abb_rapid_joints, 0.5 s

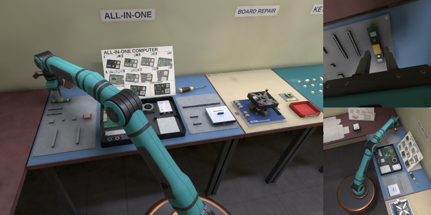R joints -49 37 56 0 87 131, 686 710 47, -1 -1 -100, 99 14 -1, 32. Camera -293 213 786, 75 -8 -65, -7 -100 3
MoveAbsJ [-48.7,37.0,56.4,0.0,86.8,130.8], vmax, fine, tool0;
g_MoveTo 32.0;

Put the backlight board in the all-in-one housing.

MoveAbsJ [-48.6,36.4,58.5,0.0,84.7,130.7], vmax, fine, tool0;
